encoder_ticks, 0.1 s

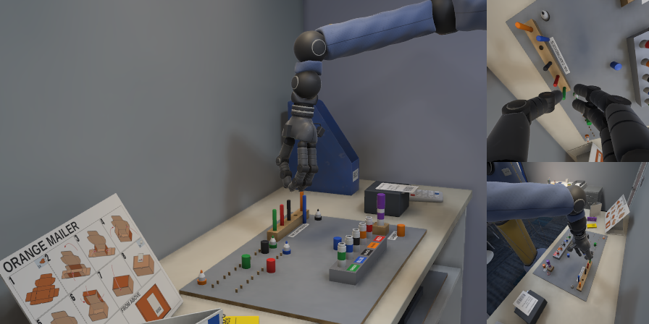R joints 85 64 -96 99 -69 -2 -10, 761 -470 163, 14 13 -98, -69 72 0, 17, tips 0 -21 176, 15 20 178, -15 19 178. Torso joints 883. Base. Camera 586 1161 603, 18 -96 -23, -98 -18 -3
3013,2778,954,3173,1265,2021,1938,17,0,-21,176,15,20,178,-15,19,178,883,0,0,2048

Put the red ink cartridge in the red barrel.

3064,2690,882,3077,1198,2060,1717,17,0,-21,176,15,20,178,-15,19,178,883,0,0,2048
